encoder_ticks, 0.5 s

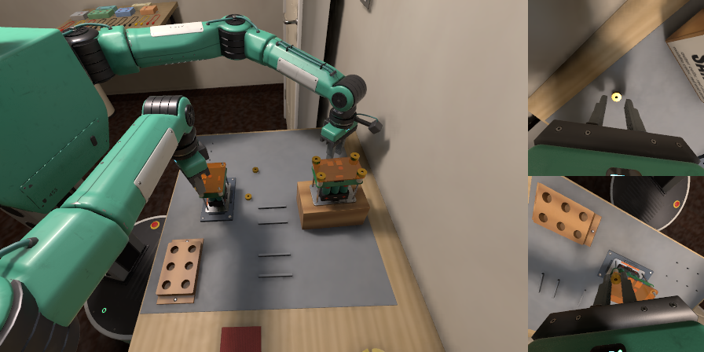R joints 95 13 -95 113 -88 85 -132, 423 45 120, 0 0 -100, -78 62 0, 18. L joints 87 34 -99 61 93 -80 -6, 748 305 40, -1 0 -100, -56 -83 1, 33. Torso joints 577. Base. Camera 707 -286 592, -21 63 -75, 97 24 -7
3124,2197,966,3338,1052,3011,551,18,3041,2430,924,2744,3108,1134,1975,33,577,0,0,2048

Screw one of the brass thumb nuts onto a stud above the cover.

3130,2196,957,3340,1053,3000,1256,0,3040,2430,924,2744,3107,1136,1975,33,579,0,0,2048
